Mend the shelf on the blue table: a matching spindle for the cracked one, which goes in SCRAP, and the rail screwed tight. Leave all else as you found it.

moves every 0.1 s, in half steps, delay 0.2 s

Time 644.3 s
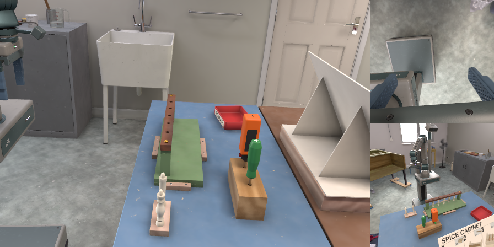C525 R393580460499600500509500400110e327491509

hold
B503500500
B511500500
B523500500
B536500500
B546500500
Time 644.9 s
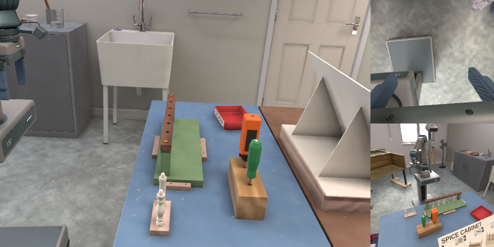C525 R396580460500600500509500400110e331491509

B555500500
B561500500
B566500500
B569500500
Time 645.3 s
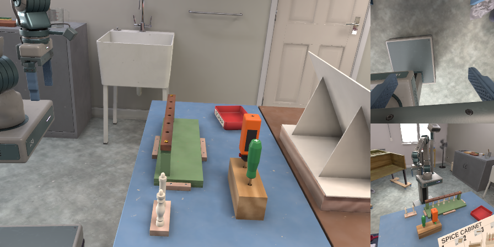C525 R418580462500600500509500400110e352491511

B570500500
B569500500
B565500500
B559500500
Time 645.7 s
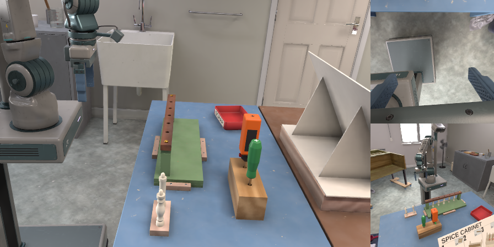C525 R447580465499600500509500400110e381491514

B550500500
B541500500
B531500500
B520500500
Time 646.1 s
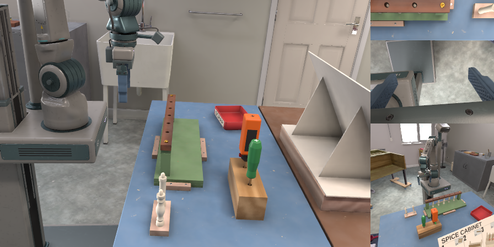C525 R468580467499600500509500400110e402491516

hold
hold
hold
hold
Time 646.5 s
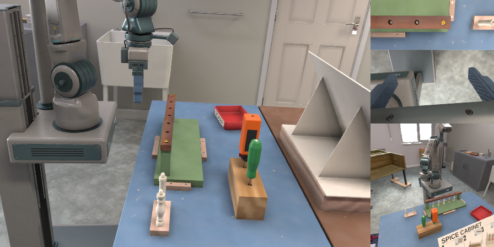C525 R473580468499600500509500400110e407491517

hold
hold
R502500499500500500460
R514500498500502500500
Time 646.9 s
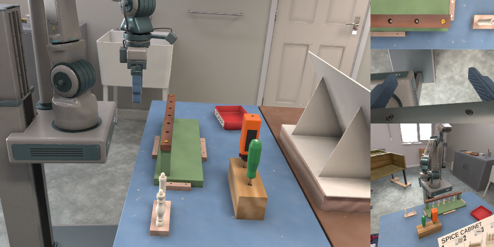C525 R473580468500600500509500400110e407491517

R530500499
R552498496500504500500
R573498494500508500500
R588498493500510500500
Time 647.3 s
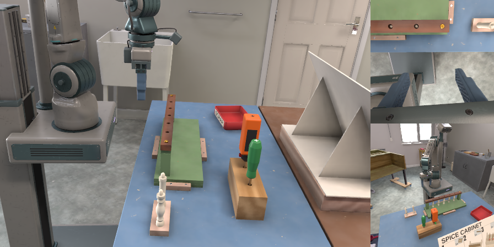C525 R479580467500600500508500400070e412490515

R590500494499508498500
R578500495499506498500
R563498496499506498500
R544498497500506500500
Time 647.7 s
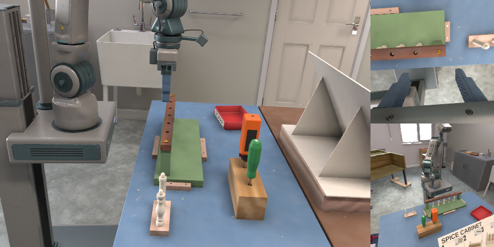C525 R496580466500600500502500400070e427491511

R527500498
R513500499
hold
hold
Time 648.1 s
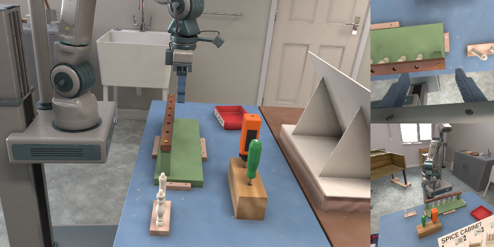C525 R503579465500600500499500400070e433492510

R500500500
R502500499500502500500
R508500499500508500500
R519500499500518500500
R535500501500534500500
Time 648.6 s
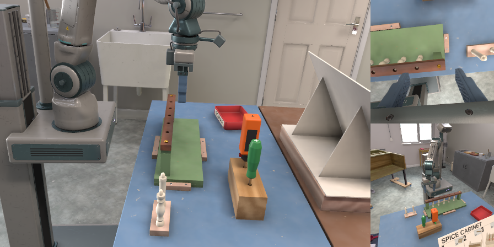C525 R503579465500600500497500400070e433492510

R549498499500548500500
R559500498500556500500
R564500498499560498500
R565500500501562497500
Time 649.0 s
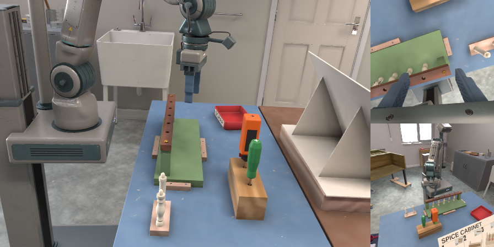C525 R512579465499600500467500406070e441495509

R565498500502564499500
R564498498500564500500
R566498499500562500500
R564498498499562498500
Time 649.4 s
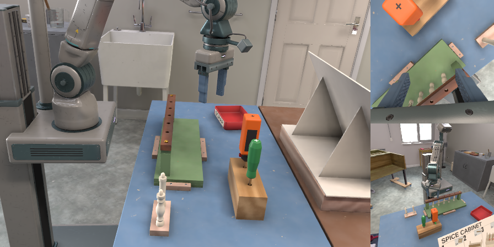C525 R526579464500600500429500429070e453499508

R564500498500562500500
R562500499500562500500
R560500499500558500500
R551498499499550498500
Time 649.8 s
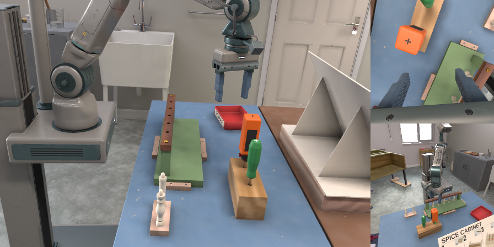C525 R539579464499600500406499466070e465505508

R542500498499542498500
R530500501501530497500
R518500501502518499500
R508498499500508500500
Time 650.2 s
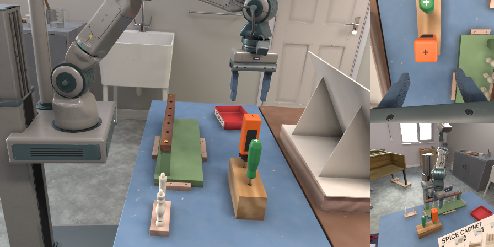C525 R548579464500600500400500497070e472510508

hold
hold
hold
R499508487
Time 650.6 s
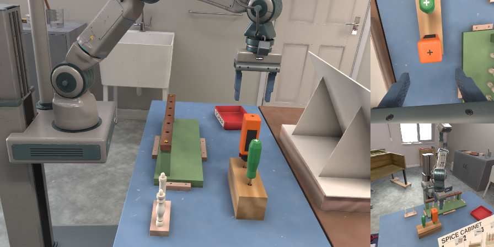C525 R549578464500600500400500500070e473511508

R500520474
R499540461
R498556462
R497570475
R498576490
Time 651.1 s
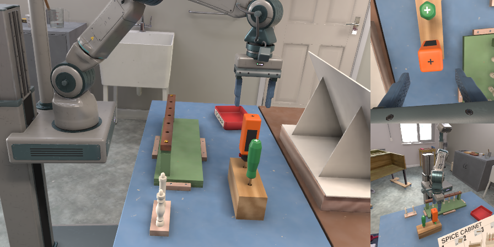C525 R549584458500600500400500500070e476514504

R500574500
R500566500
R500550500
R500534500
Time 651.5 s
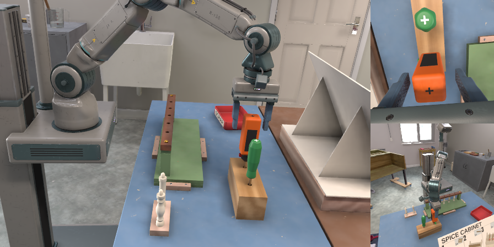C525 R549599456500600500400500500070e479517503

R500516500
hold
hold
R500498500500500500460
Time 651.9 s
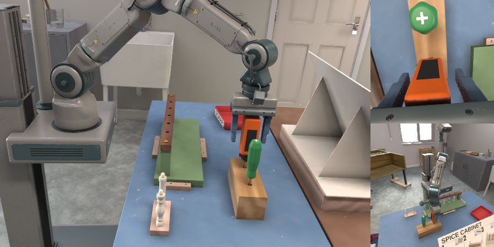C525 R549605456500600500400500500070e480518503

R500500500500500500460
R500500500500500500460
R500500500500500500490
R500500500500500500490
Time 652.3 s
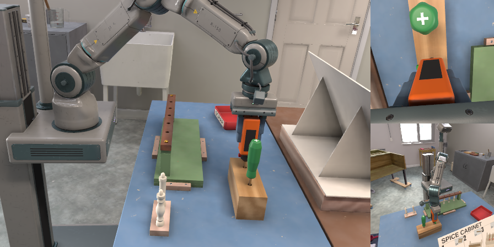C525 R549605456500600500400500500042e480518503

R500500500500500500490
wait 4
R500484500
R500462500
R500428500
R498402501
R497386503500498500500
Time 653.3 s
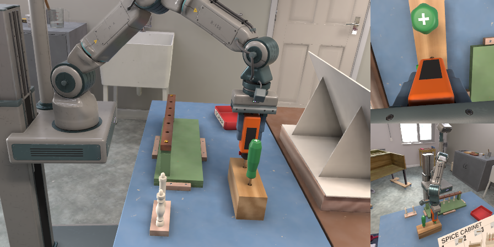C525 R549600456500600500400500500042e479516503

R494384511500496500500
R482394531500492500500
R469408556500488500500
R456436578500482500500
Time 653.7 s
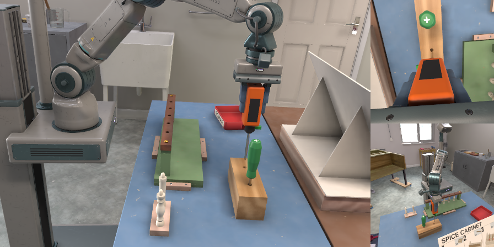C525 R548578457500600500400500498042e473511505

R448464595500478500500
R444488602500474500500
R441494604500474500500
R440498602501474502500
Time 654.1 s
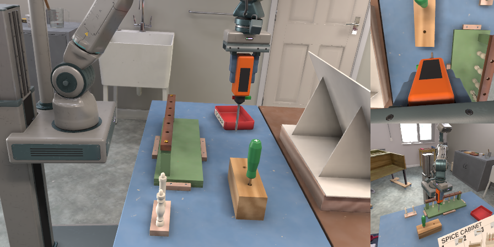C525 R539567474500600500401500485042e458501513

R442498603501476502500
R442498603501476502500
R442496603502476499500
R442496601502474499500
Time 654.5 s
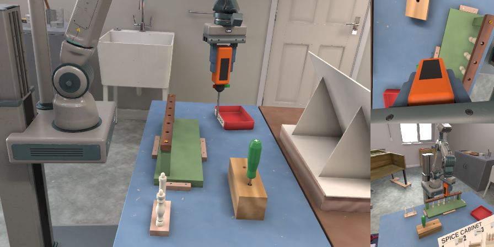C525 R527567495500600499406500467042e441494518

R442498603501474502500
R443498605501476502500
R442498603500476500500
R442498601500474500500
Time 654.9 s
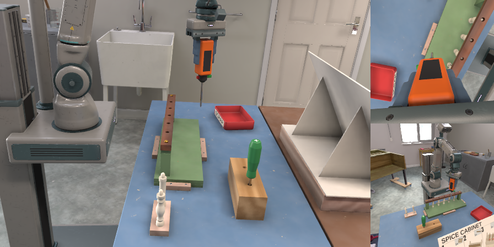C525 R515567516500600500413500450042e428491519

R442498603501474502500
R444498602501476502500
R445496598500476500500
R450498585500480500500
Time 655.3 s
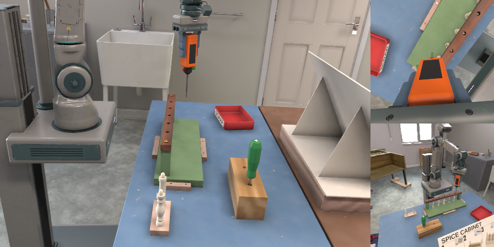C525 R504567538500600499423500436042e419490518

R459498570503482501500
R473498550503488501500
R482498531500492500500
R493498514
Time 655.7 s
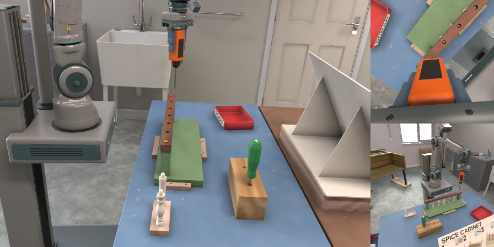C525 R495567554500600500433500426042e416490518

R498498505
hold
hold
R501510497
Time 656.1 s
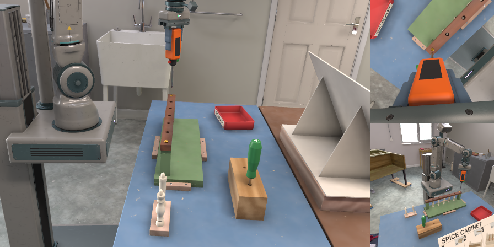C525 R493567557500600499435500424042e416490518

R501522497
R500528496
R499524498
R499518498
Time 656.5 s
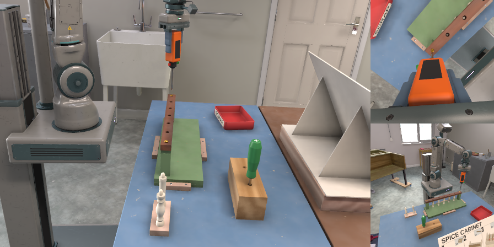C525 R493571557500600499435500424042e417490519

R500514500
R499512498
R500510500
R500508500
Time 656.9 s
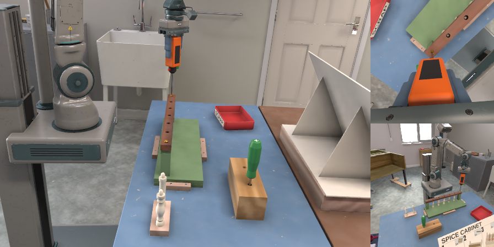C525 R493574557500600499435500424042e418490519

hold
hold
hold
hold
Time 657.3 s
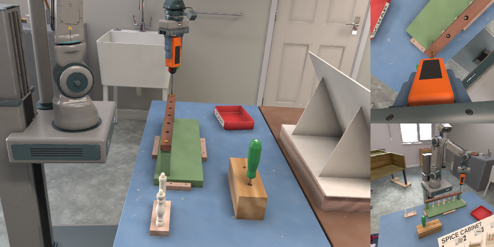C525 R493574557500600499435500424042e418490519

hold
R500510500
R500514500
R500516500
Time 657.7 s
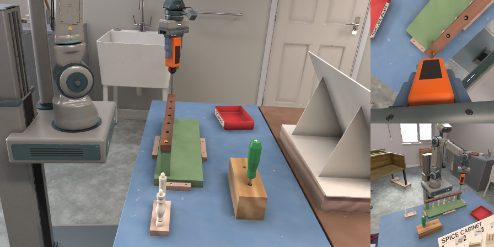C525 R493574556500600499435500424042e418490519

R500518500
hold
hold
hold
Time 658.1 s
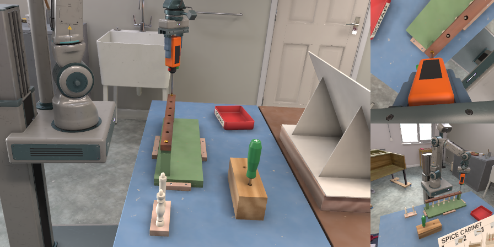C525 R493574556501600499435500424042e418490519

hold
R500518500
hold
hold
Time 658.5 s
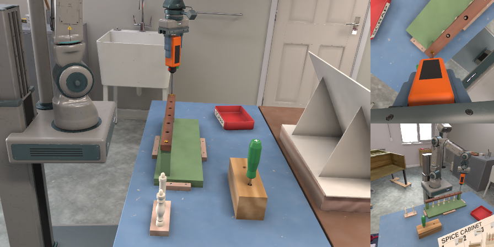C525 R493574556501600499435500424042e418490519

hold
hold
R501518502
hold
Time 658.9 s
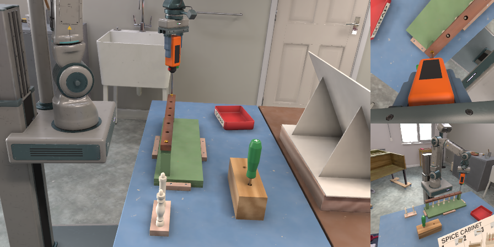C525 R493573556501600499435500424042e418490519

R503518501
hold
hold
R500518500
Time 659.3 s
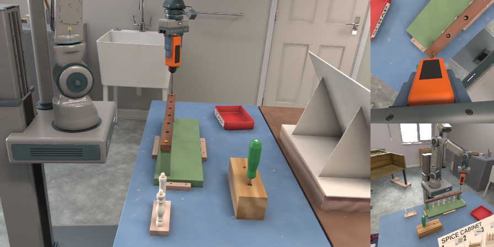C525 R493574557501600499435500424042e418490519

hold
hold
hold
hold
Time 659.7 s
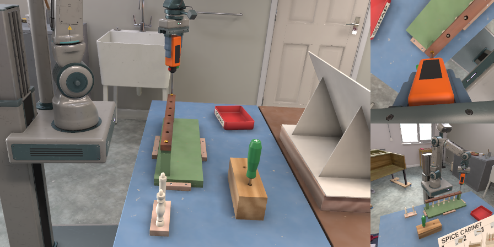C525 R493574557501600499435500424042e418490519

hold
R500504500
R499488498
R500472494501498502500
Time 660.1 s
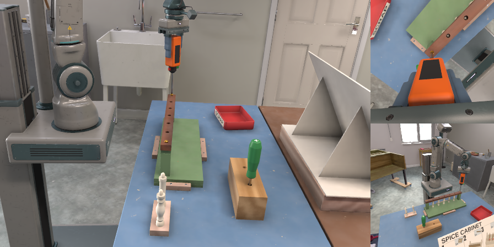C525 R493574557500600499435500424042e418490519

R499458481500496500500
R502468452500490500500
R503484421500484500500
R501496396500478500500
